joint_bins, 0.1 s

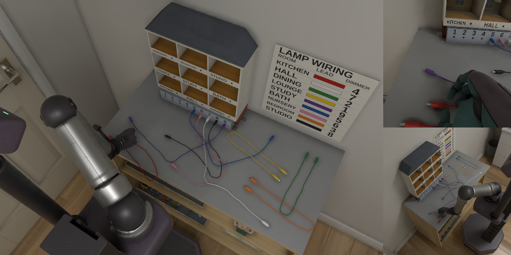R joints -69 58 -11 119 45 -37 50, 376 340 19, 17 47 -87, 94 -35 0, 10, tips 17 29 107, 18 65 108, 7 43 74, -10 40 66, -22 40 59. Torso joints 734. Base. Camera -88 -370 1327, 43 30 -85, 51 -86 -5

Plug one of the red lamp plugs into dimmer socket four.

129 132 129 125 127 127 129 27 128 128 128 128 128 128 128 128 128 128 128 128 128 128 128 128 128 128 128
